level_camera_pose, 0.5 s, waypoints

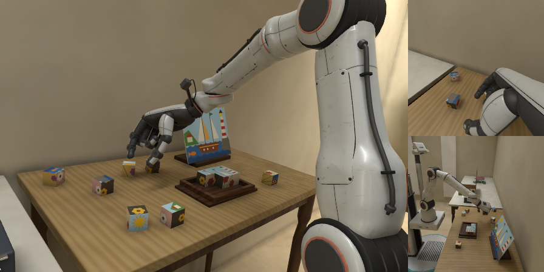R -153 251 778, -31 86 -40, -79 0 61, 39, tips 21 25 176, 22 108 178, 9 62 105, -14 57 94, -30 56 85. Base. Camera 349, 2 21 98, 99 -11 0
R462563445469586460421500561039t500500500i500500500m500500500r500500500l500500500 B500500500

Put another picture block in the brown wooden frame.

R445564438469585457419500558039
